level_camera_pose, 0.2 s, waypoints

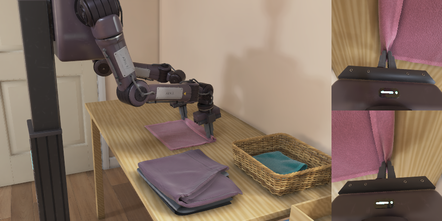R 199 595 1404, 19 98 9, 89 -21 40, 5. L 97 596 1630, 19 98 9, -89 20 -40, 4. Base. Camera 623, 0 33 95, 100 -1 0
R550649601519598509589479540005 L524649657519598509411520460004 B500500500

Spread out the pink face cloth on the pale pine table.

R548649600519598509589479540003 L523649656519598509411521460000 B508501500
